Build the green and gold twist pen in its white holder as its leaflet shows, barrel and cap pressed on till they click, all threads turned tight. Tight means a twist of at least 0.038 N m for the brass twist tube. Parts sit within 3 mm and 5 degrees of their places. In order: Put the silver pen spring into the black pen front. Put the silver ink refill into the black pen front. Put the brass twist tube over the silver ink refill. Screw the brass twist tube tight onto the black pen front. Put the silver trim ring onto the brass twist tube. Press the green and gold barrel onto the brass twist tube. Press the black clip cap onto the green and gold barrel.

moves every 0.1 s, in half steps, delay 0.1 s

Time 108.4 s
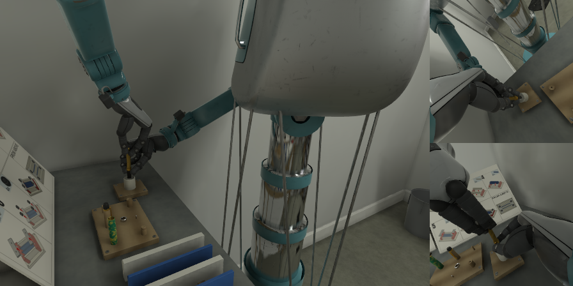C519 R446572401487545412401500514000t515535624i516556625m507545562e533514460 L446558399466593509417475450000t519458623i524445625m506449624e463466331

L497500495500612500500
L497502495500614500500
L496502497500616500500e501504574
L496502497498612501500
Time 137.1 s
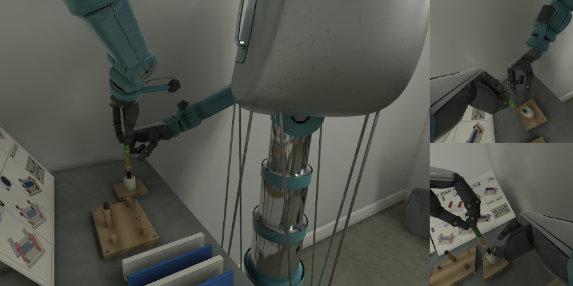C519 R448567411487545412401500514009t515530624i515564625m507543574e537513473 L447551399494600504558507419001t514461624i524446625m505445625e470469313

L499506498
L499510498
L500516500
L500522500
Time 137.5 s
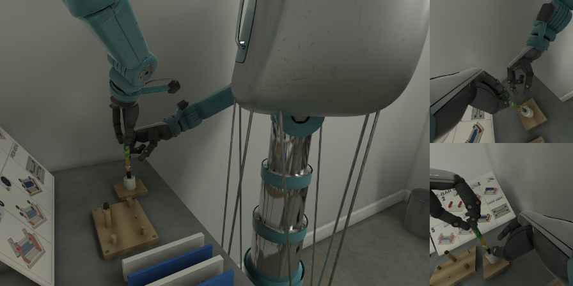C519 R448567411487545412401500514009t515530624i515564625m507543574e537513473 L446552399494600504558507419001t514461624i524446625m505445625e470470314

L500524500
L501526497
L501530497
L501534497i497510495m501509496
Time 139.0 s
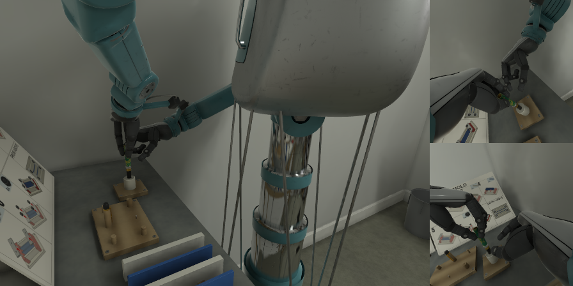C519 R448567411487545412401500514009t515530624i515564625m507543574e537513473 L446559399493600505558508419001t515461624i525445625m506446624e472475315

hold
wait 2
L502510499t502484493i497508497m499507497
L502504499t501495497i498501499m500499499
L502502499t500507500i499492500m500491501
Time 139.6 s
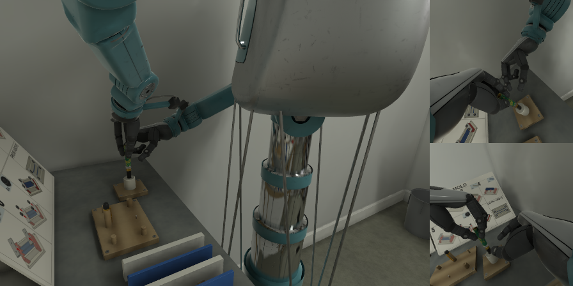C519 R448567411487545412401500514009t515530624i515564625m507543574e537513473 L446559399494600504558507419002t515461623i525444625m506445624e472475315

L500500500t500512501i499489500m501488501
Lt500513502i500489501m501488502
Lt500508501i499494501m500494501
Lt500502500i499499500m500499500
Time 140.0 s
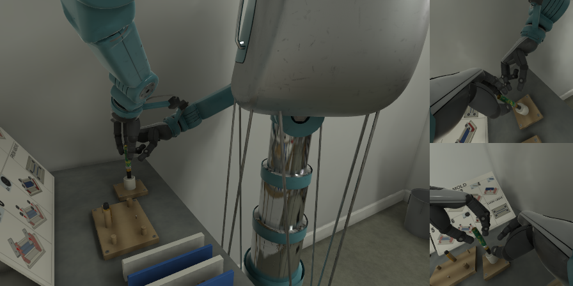C519 R448567411487545412401500514009t515530624i515564625m507543574e537513473 L446559399494600504558507419026t515474624i524432626m507432625e472475315

hold
Li500501500
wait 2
L500488500m500501500
L501474497
L499458489e488466484
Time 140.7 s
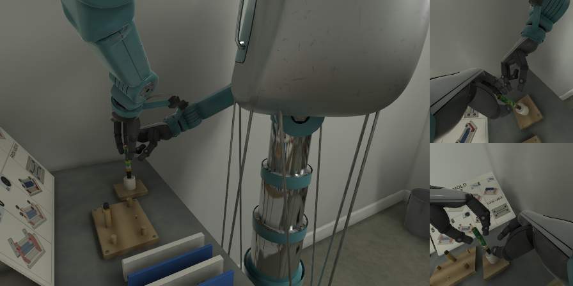C519 R447567411487545412401500514009t515530624i515564625m507543574e537513473 L446557399494600504558507419025t515473624i524433626m507433625e472473314

L501454478499500498500
L501472449
L501494422496500497500
L502512404496500495500
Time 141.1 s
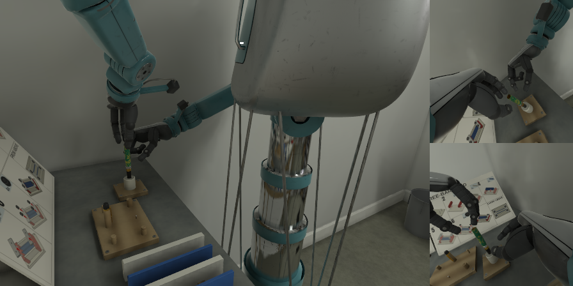C519 R447567411487545412401500514009t515530624i515564625m507543574e537514473 L447551391495600504558506419025t515473624i524433626m507434625e472466306

L501518398497500495500
L500520396497500495500
L501522398496500495500e526472452
L501534418
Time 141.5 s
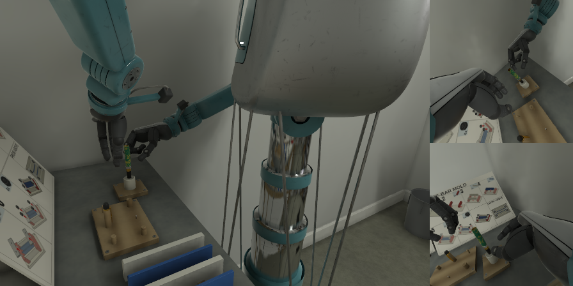C519 R447567411487545412401500514009t515530624i515564625m507543574e537514473 L447554370498600501559502419025t515473624i524433626m507434625e479461293

L501548440498500496500
L500562467
L500564487
L502550499
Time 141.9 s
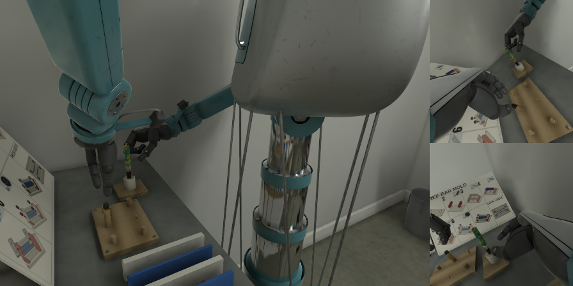C519 R448567411487545412401500514009t515530624i515564625m507543574e537514473 L447564359500600500558500419025t515473624i524433626m507434625e482467293

L500530500
L500514500
hold
hold
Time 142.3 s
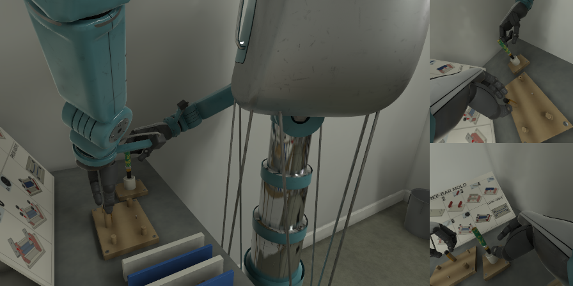C519 R448567411487545412401500514009t515530624i515564625m507543574e537514473 L447570359500600500558500419025t515473624i524433626m507434625e483470294

hold
L500500500
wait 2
L500502500t500496500i500506500m500505500
L500504500
L500504500t500496500i500506499m500505500
Lt500497500i500506499m500505500
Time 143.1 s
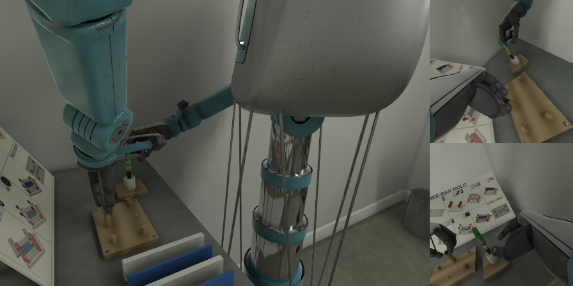C519 R447567411487545412401500514009t515530624i515564625m507543574e537514473 L448571359500600500558500419017t515470624i524438626m507438625e483471294

Lt500497500i500505500m500505500
Lt500497500i500504500m500505500
Lt500496500i500504500m500505500
Lt500496500i500505500m500505500
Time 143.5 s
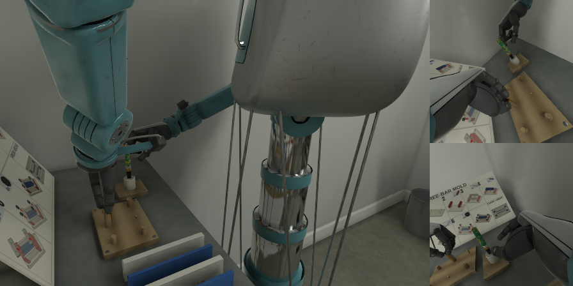C519 R447567411487545412401500514009t515530624i515564625m507543574e537514473 L448571359500600500558500419009t515467624i524444625m507443625e483471294

Lt500498500i500505500m500501500
Lt500498499i499501499m500502499
Lt500493498i499501499m499503498
L500496500t501490497i499502498m499505497
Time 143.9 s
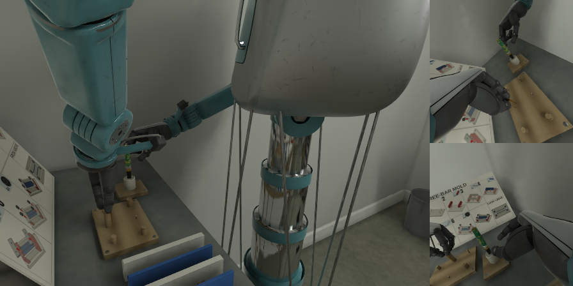C519 R447567411487545412401500514009t515530624i515564625m507543574e537514473 L447571359500600500558500419005t515466624i524447626m507445626e483471294

L500486500t501488496i499504498m499506497
L501470502i499505497
L501454502i499506498m500506497
L500434504
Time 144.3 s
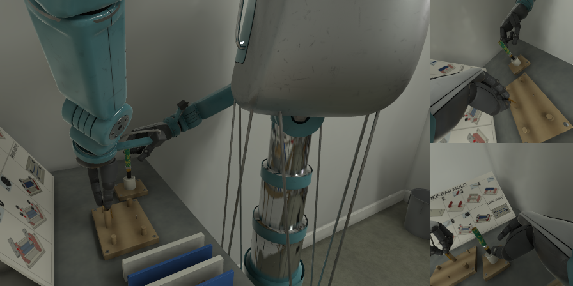C519 R447567411487545412401500514009t515530624i515564625m507543574e537514473 L448567359500600500558500419002t516463623i524446625m506446625e482466292

L499414512m500507497
L500404520t500489497i498506498
L500404529t500487496i498507498m499508497e481430498
L500424548t501485495i498507497m499508496e471448518
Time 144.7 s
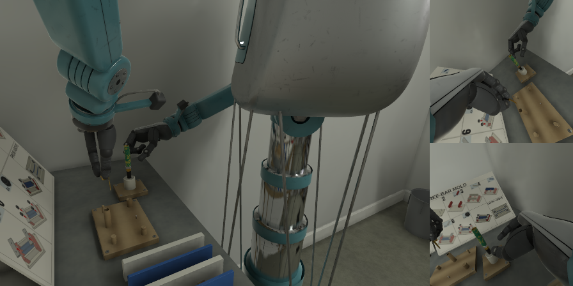C519 R447567411487545412401500514009t515530624i515564625m507543574e537513473 L448549362500600500559500419002t516463624i524447625m506446625e480453289

L500452575t501484494i498508496m500509495
L499480598t501487495i498506497m500508496
L498492609t500490497i498505499m500506497
L498500609
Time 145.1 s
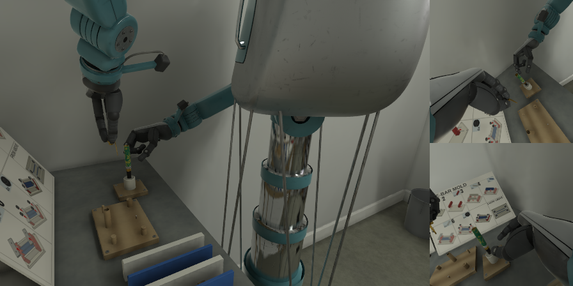C519 R447567411487545412401500514009t515530624i515564625m507543574e537513473 L447540378500600500559500419001t516463624i524447625m506446625e471453301

L500504604i499506498e461526587
L501510583t500489496i499506497
L500512553t500487495i498506497m499508496
L500512524t500488496i498505498m500507496
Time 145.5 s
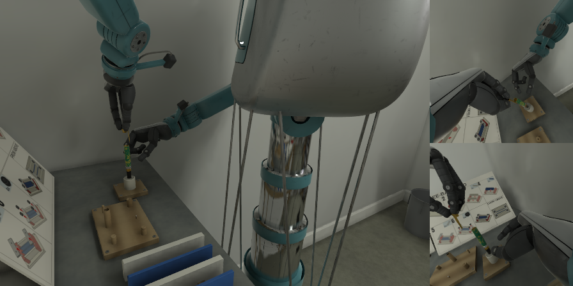C519 R447567411487545412401500514009t515530624i515564625m507543574e537514473 L447541398500600500559500419001t516463624i524448625m506446626e465457315

Lt500490497
hold
hold
hold
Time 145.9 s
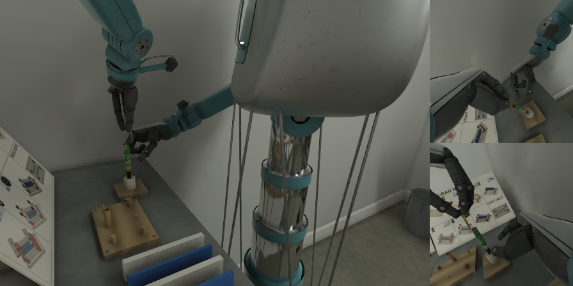C519 R447567411487545412401500514009t515530624i515564625m507543574e537514473 L447542400500600500559500419002t515464624i524447625m507446626e465458316

hold
L499504498502500508500
L501510497502500514500
L501520497502500514500
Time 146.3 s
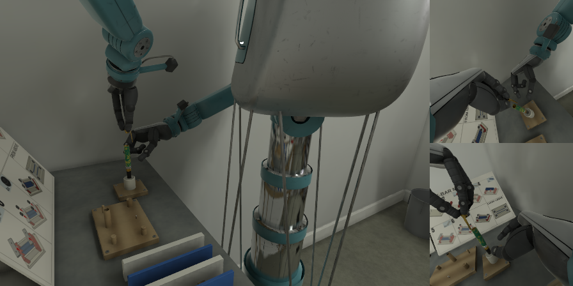C519 R447567411487545412401500514009t515530624i515564625m507543574e537514473 L447543399496600501559503419002t515464624i524447625m507446625e466461315

L499526498
L496530497
L496528497501500502500
L499522498
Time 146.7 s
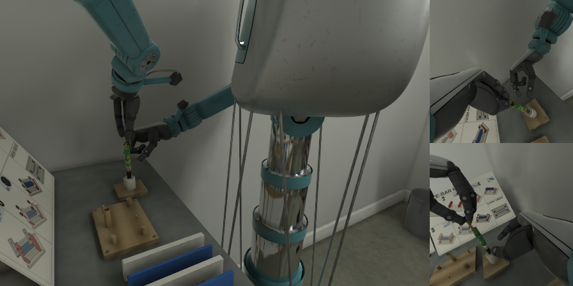C519 R447567411487545412401500514009t515530624i515564625m507543574e537514473 L446548399492600501558506419002t515464624i524447625m507446625e468467315

L499516498
L498510501
L500506500
hold
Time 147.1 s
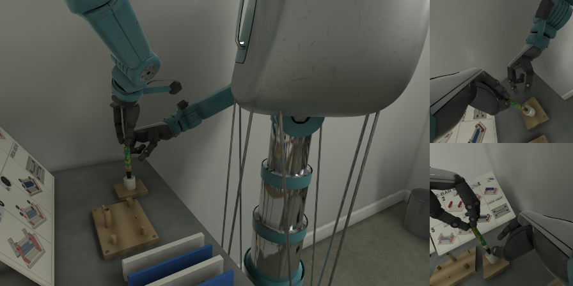C519 R448567411487545412401500514009t515530624i515564625m507543574e537514473 L446551399491600502558507419002t515464624i524447625m507446625e469468315

L500502500
hold
hold
hold
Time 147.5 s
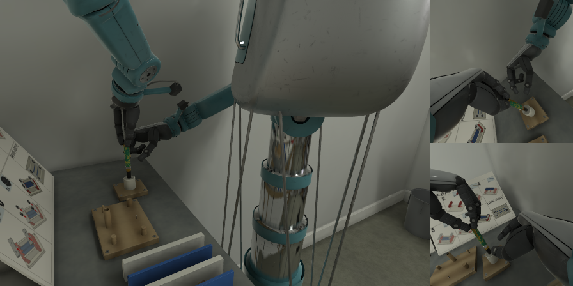C519 R447567411487545412401500514009t515530624i515564625m507543574e537514473 L446552399491600502558507419002t515464624i524447625m507446625e469469315

L500502500
L500506500
L500510500
L502514499t501487495m499508496
L501518497t502485495
